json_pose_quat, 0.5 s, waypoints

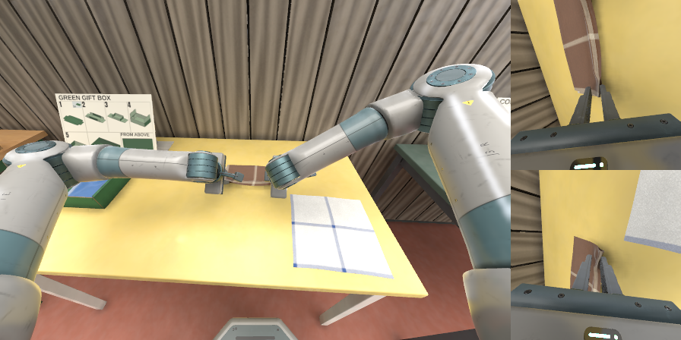R 613 -83 29, 64 -6 -77, -77 7 -64, 20. L 629 117 28, 63 -6 -77, -77 7 -64, 20. Base. Head 0 41. Camera 140 0 508, 75 0 -66, 0 -100 0
{"right": {"position": [0.613, -0.083, 0.029], "rotation": [0.229, -0.634, 0.695, -0.251], "gripper": 0.020}, "left": {"position": [0.629, 0.117, 0.028], "rotation": [0.227, -0.636, 0.694, -0.249], "gripper": 0.020}, "base": [0.000, 0.000, 0.000], "head": [-0.002, 0.722]}

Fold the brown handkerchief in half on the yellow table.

{"right": {"position": [0.593, -0.086, 0.059], "rotation": [0.220, -0.637, 0.698, -0.242], "gripper": 0.023}, "left": {"position": [0.610, 0.117, 0.060], "rotation": [0.209, -0.659, 0.681, -0.240], "gripper": 0.024}, "head": [-0.005, 0.722]}
